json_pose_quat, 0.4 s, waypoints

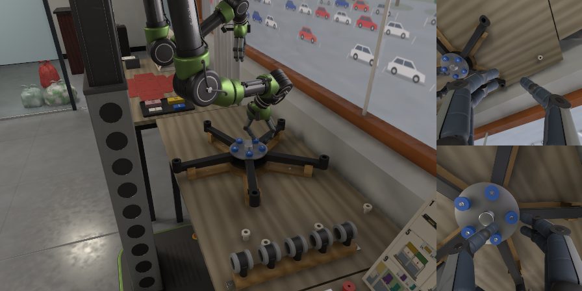R 398 -35 139, 12 7 -99, 84 -53 6, 36, tips 0 -27 145, 12 27 147, -12 26 147. L 449 298 362, 0 0 -100, 58 81 0, 36, tips 0 27 145, 12 -25 146, -12 -26 146. Base. Camera -85 -1026 740, 26 83 -50, 95 -32 -3
{"right": {"position": [0.398, -0.035, 0.139], "rotation": [0.001, -0.873, -0.483, -0.069], "gripper": 0.036, "thumb": [0.000, -0.027, 0.145], "index": [0.012, 0.027, 0.147], "middle": [-0.012, 0.026, 0.147]}, "left": {"position": [0.449, 0.298, 0.362], "rotation": [0.001, 0.306, 0.952, -0.001], "gripper": 0.036, "thumb": [0.000, 0.027, 0.145], "index": [0.012, -0.025, 0.146], "middle": [-0.012, -0.026, 0.146]}, "base": [0.000, 0.000, 0.000]}

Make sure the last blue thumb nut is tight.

{"right": {"position": [0.387, -0.027, 0.140], "rotation": [-0.050, -0.565, -0.815, -0.120], "middle": [-0.012, 0.026, 0.146]}, "left": {"position": [0.449, 0.299, 0.362], "index": [0.012, -0.026, 0.146]}}
